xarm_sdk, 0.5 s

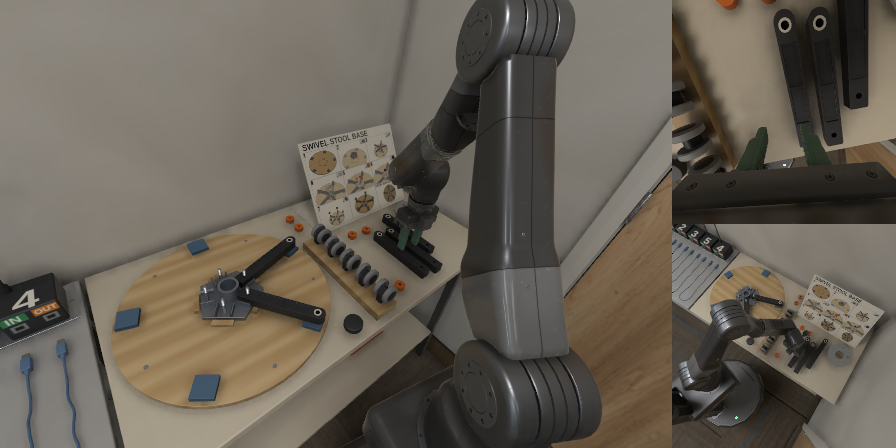R 499 -205 87, 0 1 -100, 8 -100 -1, 40. Base. Camera 14 311 641, 69 -39 -61, -43 -90 9
arm.set_servo_cartesian([498.7, -204.7, 87.2, -179.3, 0.0, 4.8])
arm.set_gripper_position(311)
base.move(0.0, 0.0, 0.0)

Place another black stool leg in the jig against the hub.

arm.set_servo_cartesian([489.5, -238.9, 46.3, -179.9, -0.1, 12.4])
base.move(0.0, -0.1, 0.0)
